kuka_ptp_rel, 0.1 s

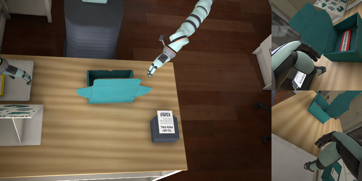R joints 40 70 -31 86 130 -81 -40, 503 -337 85, 0 1 -100, 27 96 1, 56, tips 13 5 105, 18 74 105, 4 74 105. L joints 31 88 -32 119 96 -33 4, 481 270 153, 19 -18 -97, -72 65 -26, 25, tips 12 -20 105, 18 -58 105, 3 -58 105. Torso joints 208. Base. Camera 1066 -64 1221, -40 21 -89, 7 98 19

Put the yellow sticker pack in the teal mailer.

R: PTP_REL {A1 0.89, A2 -0.66, A3 -0.13, A4 -5.16, A5 3.07, A6 -5.53, A7 -5.05}
